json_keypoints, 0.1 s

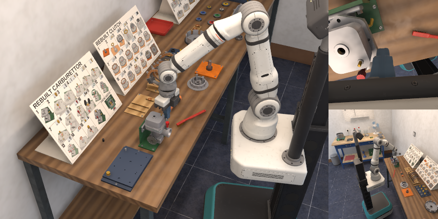R 455 83 980, 0 -1 -100, -46 -89 1, 0. Base. Camera 287 1340 2119, 11 -75 -66, -99 -14 0
{"arm": {"points": [454.8, 84.6, 1100.0, 459.9, 92.2, 980.0, 450.6, 74.5, 980.1]}, "base": [0.0, 0.0, 0.000]}

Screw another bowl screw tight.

{"arm": {"points": [442.2, 93.6, 1099.8, 447.8, 102.0, 979.8, 438.6, 84.2, 979.8]}, "base": [-0.1, 0.0, 0.000]}
